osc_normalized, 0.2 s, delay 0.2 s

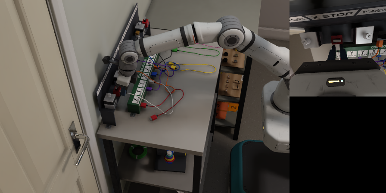R 763 146 108, 18 -2 -98, -11 -99 0, 13. Base. Camera 438 1260 1314, 14 -66 -73, -99 -15 -6

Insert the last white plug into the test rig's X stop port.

[0.000, 0.000, 0.000, 0.000, 0.000, 0.000, 0.49, 0.000, 0.000, 0.000]
